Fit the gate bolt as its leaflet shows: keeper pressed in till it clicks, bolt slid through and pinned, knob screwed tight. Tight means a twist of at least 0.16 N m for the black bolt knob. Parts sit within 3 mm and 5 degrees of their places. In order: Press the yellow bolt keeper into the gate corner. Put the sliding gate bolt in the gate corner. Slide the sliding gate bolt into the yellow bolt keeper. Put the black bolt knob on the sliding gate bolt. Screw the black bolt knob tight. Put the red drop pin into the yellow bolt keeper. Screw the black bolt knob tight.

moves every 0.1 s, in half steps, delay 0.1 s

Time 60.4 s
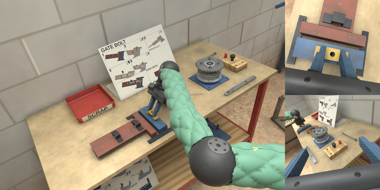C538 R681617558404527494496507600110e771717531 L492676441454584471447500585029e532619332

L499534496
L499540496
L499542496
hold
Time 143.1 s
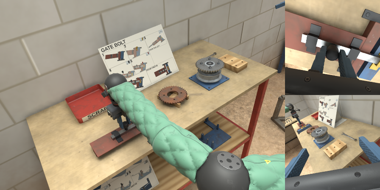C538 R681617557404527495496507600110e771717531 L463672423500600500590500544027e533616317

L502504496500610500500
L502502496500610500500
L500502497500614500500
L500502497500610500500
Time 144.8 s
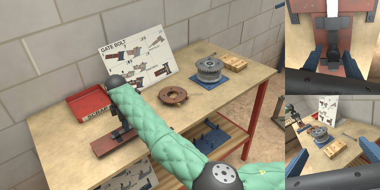C538 R681617558404527494496508600110e771717531 L463673423500600499531499405046e532622317

L503460498
L503440498
L502426496500500500507
L509410493
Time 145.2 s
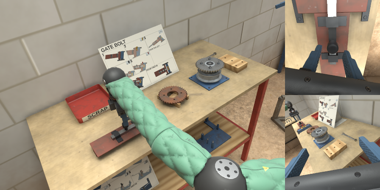C538 R681617558404527494496507600110e771717531 L463664423500600500530500405046e532618317

L519394488501500502521
L538396477
L555406469500500500510e511464476
L562444466e508480465
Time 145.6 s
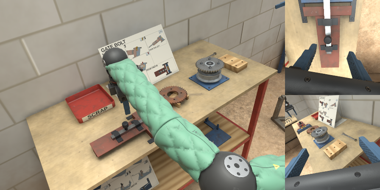C538 R681617558404527494496508600110e771717531 L469643420499600500530500405076e534610314

L561476465e505494461
L545508473500500497500
L524520486
L511518494
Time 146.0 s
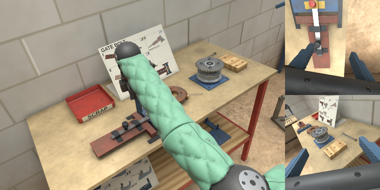C538 R681617557404527495496507600110e771717531 L481640415500600500530500405077e536608303

hold
hold
hold
hold
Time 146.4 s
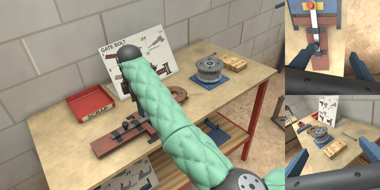C538 R681617558404527494496508600110e771717531 L481641415500600500530500405077e536608302

hold
hold
hold
hold
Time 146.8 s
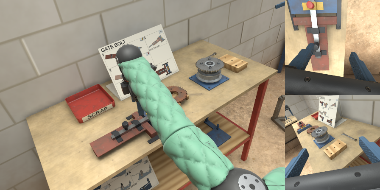C538 R681617558404527494496508600110e771717531 L481641415500600500530500405077e536608302

hold
hold
hold
hold
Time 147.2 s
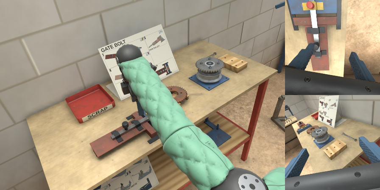C538 R681617558404527494496508600110e771717531 L481641415500600500530500405077e536608302

done
